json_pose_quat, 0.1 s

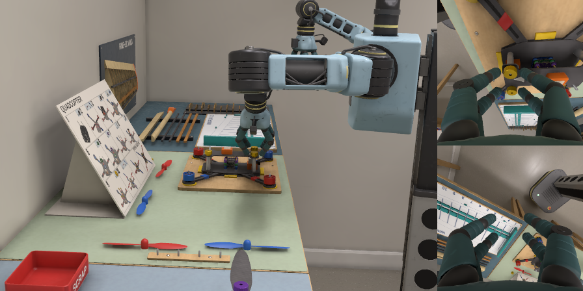R 325 -423 254, 0 0 -100, -70 71 0, 42, tips 19 -29 131, 19 29 131, -19 29 131, -19 -29 131. L 383 3 88, 6 -34 -94, 98 18 0, 28, tips 18 22 131, 19 -22 131, -19 -22 131, -19 22 131. Base. Camera 9 1534 509, 29 -92 -26, -95 -31 2
{"right": {"position": [0.325, -0.423, 0.254], "rotation": [0.001, -0.379, 0.925, -0.001], "gripper": 0.042, "thumb": [0.019, -0.029, 0.131], "index": [0.019, 0.029, 0.131], "middle": [-0.019, 0.029, 0.131], "ring": [-0.019, -0.029, 0.131]}, "left": {"position": [0.383, 0.003, 0.088], "rotation": [0.136, 0.630, 0.756, -0.113], "gripper": 0.028, "thumb": [0.018, 0.022, 0.131], "index": [0.019, -0.022, 0.131], "middle": [-0.019, -0.022, 0.131], "ring": [-0.019, 0.022, 0.131]}, "base": [0.000, 0.000, 0.000]}

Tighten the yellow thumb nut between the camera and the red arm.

{"right": {"position": [0.326, -0.424, 0.254], "thumb": [0.019, -0.030, 0.131]}, "left": {"position": [0.391, 0.007, 0.089], "rotation": [0.170, 0.353, 0.918, -0.066], "index": [0.019, -0.021, 0.131]}}
